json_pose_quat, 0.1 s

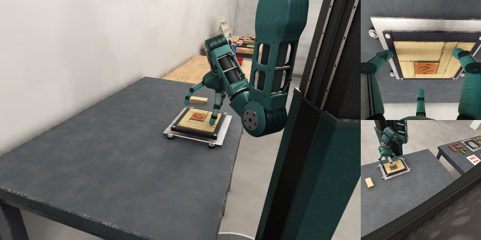R 181 -231 59, 25 -6 -97, 71 69 14, 136, tips 0 -74 152, 70 41 151, -64 37 153. Camera 283 598 411, -1 -90 -44, -100 -1 5
{"arm": {"position": [0.181, -0.231, 0.059], "rotation": [0.128, 0.396, 0.909, 0.021], "gripper": 0.136, "thumb": [0.000, -0.074, 0.152], "index": [0.070, 0.041, 0.151], "middle": [-0.064, 0.037, 0.153]}}

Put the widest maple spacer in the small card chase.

{"arm": {"position": [0.178, -0.238, 0.073], "rotation": [0.129, 0.396, 0.909, 0.019], "gripper": 0.132, "thumb": [0.000, -0.075, 0.152], "index": [0.064, 0.038, 0.152]}}
